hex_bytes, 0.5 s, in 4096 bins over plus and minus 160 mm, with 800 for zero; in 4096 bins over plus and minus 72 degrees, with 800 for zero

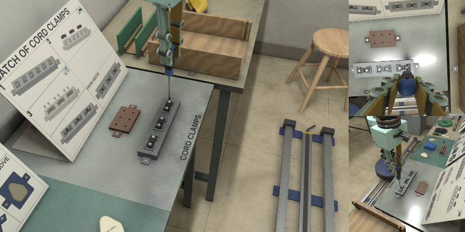R -10 510 740, 0 100 0, 48 0 88, 32. Camera 726, 0 71 70, 100 0 0

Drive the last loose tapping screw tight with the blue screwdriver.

80E8298117FF803330FFF
